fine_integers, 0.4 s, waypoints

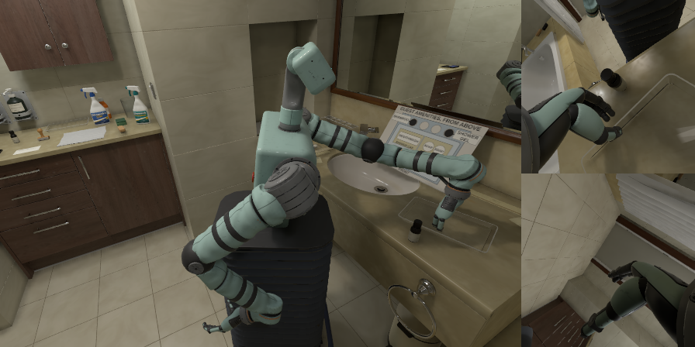R -210 -231 187, -71 62 -34, -60 -78 -18, 81, tips 13 -10 103, 18 89 104, 3 90 105. L 540 -33 412, 29 31 -91, 63 66 42, 20, tips 13 -23 104, 18 -55 105, 3 -56 105. Base. Camera 19 -747 1028, -9 86 -50, 100 6 -6
-20996,-23108,18660,-21438,5757,14040,8060,1270,-1046,10326,1781,8905,10425,345,8966,10526,53998,-3291,41247,10870,27110,5996,1953,1295,-2336,10403,1772,-5531,10501,349,-5568,10529,0,0,0

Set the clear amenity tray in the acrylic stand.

-20994,-23101,18665,-21446,5768,14042,8060,1258,-1031,10331,1785,8896,10429,337,8961,10529,54499,-3574,36142,10855,27116,5999,1979,1308,-2319,10406,1771,-5544,10503,350,-5562,10531,-2,-4,0
